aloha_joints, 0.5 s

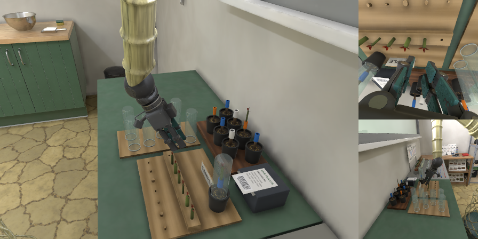R joints 134 22 6 126 -113 -40 149, 639 -362 134, 28 -37 -88, 81 59 1, 27. Torso joints 720. Base. Camera 133 -760 644, 66 51 -55, 62 -79 1
[2.347, 0.380, 0.112, 2.193, -1.965, -0.694, 2.594, 0.24, 0.720, 0.000, 0.000, 0.000]

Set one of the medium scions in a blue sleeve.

[2.315, 0.385, 0.118, 2.182, -1.990, -0.699, 2.616, 0.24, 0.720, 0.000, 0.000, 0.000]
